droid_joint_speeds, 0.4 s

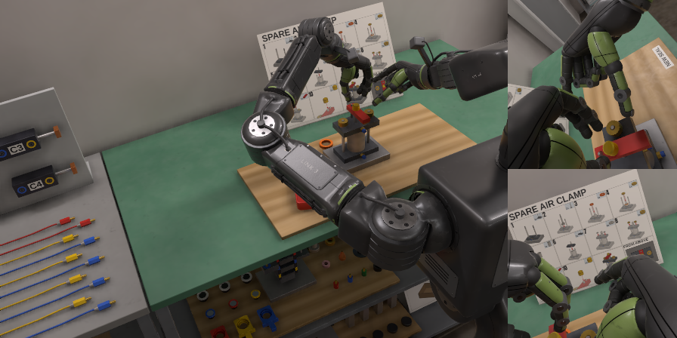R joints 111 43 -101 125 43 -67 148, 520 -57 212, 43 66 -61, 84 -54 1, 65, tips 15 -8 124, 15 101 125, 6 43 74, -10 40 66, -21 39 60. L joints 99 22 -75 74 109 -76 -25, 523 3 219, 0 1 -100, -18 98 1, 28, tips 15 -25 124, 24 -68 125, 6 -68 125, -10 -40 66, -21 -39 60. Torso joints 366. Base. Camera -442 588 910, 75 -22 -63, -38 -92 -12

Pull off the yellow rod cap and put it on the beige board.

[-0.13, -0.19, -0.08, -0.09, -0.20, 0.00, 0.16, 0.33, 0.000, 0.000, 0.000, 0.000, 0.000, 0.000, 0.000, 0.000, 0.000, 0.000, 0.000, 0.000, 0.000, 0.000, 0.000, -0.11, 0.05, -0.04, 0.13, -0.09, 0.12, 0.05, 0.71, 0.000, 0.000, 0.000, 0.000, 0.000, 0.000, 0.000, 0.000, 0.000, 0.000, 0.000, 0.000, 0.000, 0.000, 0.000, -0.003, 0.000, 0.000, 0.000]
